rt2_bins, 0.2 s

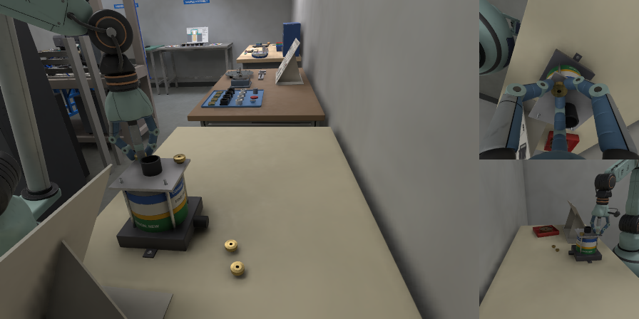R 252 104 166, 0 -1 -100, 100 -9 0, 19, tips 0 -18 145, 16 7 145, -14 10 145. Base. Camera 500 -430 431, -4 88 -47, 100 2 -5

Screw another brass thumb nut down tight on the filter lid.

0 128 128 127 128 129 38 248 128 128 128 127 129 128 128 128 128 128 128 128
